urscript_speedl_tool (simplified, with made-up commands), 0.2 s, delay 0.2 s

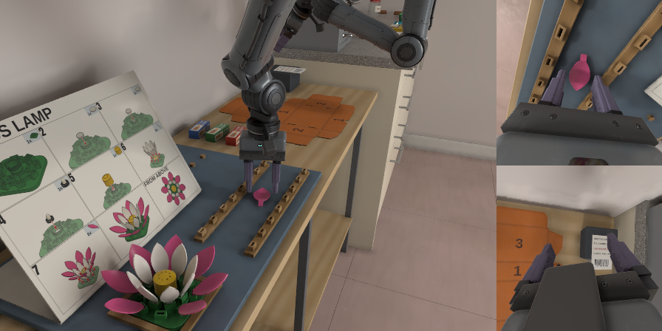R 112 304 1568, -48 79 39, 20 -33 92, 94. L 30 470 813, 0 100 0, -100 0 9, 46. Base. Camera 512, 0 46 89, 100 0 0

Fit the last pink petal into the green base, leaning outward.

right: speedl(in_tool([0.000, 0.000, 0.000, 0.00, 0.00, 0.00]), a=5)
right: rq_move(0)
left: speedl(in_tool([-0.005, 0.000, 0.043, 0.00, 0.00, 0.03]), a=5)
left: rq_move(129)
set_base([0.000, 0.000, 0.00])
